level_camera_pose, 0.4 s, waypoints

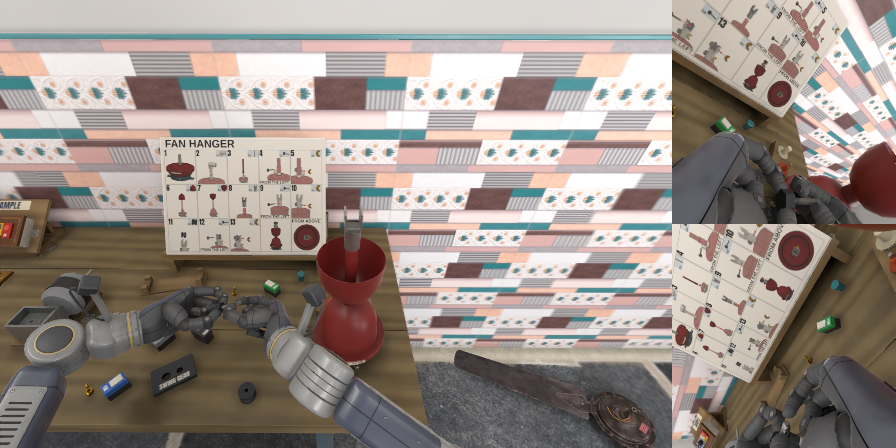R -191 446 364, -96 -6 27, 20 54 82, 6, tips 17 31 107, 18 62 108, 7 43 69, -10 41 60, -22 41 54. L -201 458 359, 99 12 -7, -4 -24 -97, 5, tips 18 -33 106, 19 -60 108, 6 -45 63, -10 -43 56, -22 -42 51. Base. Head 0 36. Camera 1379, 0 59 81, 100 0 0
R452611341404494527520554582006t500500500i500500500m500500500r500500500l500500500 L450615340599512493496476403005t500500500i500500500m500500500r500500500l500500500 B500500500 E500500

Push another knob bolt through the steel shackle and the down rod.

R453611341404494527520554582006t500501500m499501505r500500505l501498505 L449615340599512493496476403000t502485492i502517489 E501503
